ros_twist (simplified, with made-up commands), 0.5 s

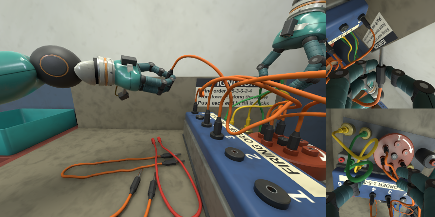R 466 -330 1069, -1 17 -99, -99 -15 -2, 53, tips 0 -36 146, 12 34 147, -12 34 147. L 530 -45 1084, 45 -89 -5, 68 31 66, 9, tips 0 14 145, 12 -13 146, -12 -11 146. Base. Head -4 13. Camera 201 -7 1070, 97 -7 -23, -7 -100 0

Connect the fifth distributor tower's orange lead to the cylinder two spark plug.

right_twist: {linear: {x: 0.002, y: 0.009, z: 0.098}, angular: {x: -0.29, y: -0.01, z: 0.00}}
right_gripper: {position: 0.052}
right_thumb: {thumb_x: 0.000, thumb_y: 0.000, thumb_z: 0.000}
right_index: {index_x: 0.000, index_y: 0.000, index_z: 0.000}
right_middle: {middle_x: 0.000, middle_y: 0.000, middle_z: 0.000}
left_twist: {linear: {x: 0.000, y: 0.000, z: 0.000}, angular: {x: 0.00, y: 0.00, z: 0.00}}
left_gripper: {position: 0.000}
left_thumb: {thumb_x: 0.000, thumb_y: 0.000, thumb_z: 0.000}
left_index: {index_x: 0.000, index_y: 0.000, index_z: 0.000}
left_middle: {middle_x: 0.000, middle_y: 0.000, middle_z: 0.000}
cmd_vel: {linear: {x: 0.000, y: 0.000}, angular: {z: 0.000}}
head: {pan: 0.00, tilt: 0.00}
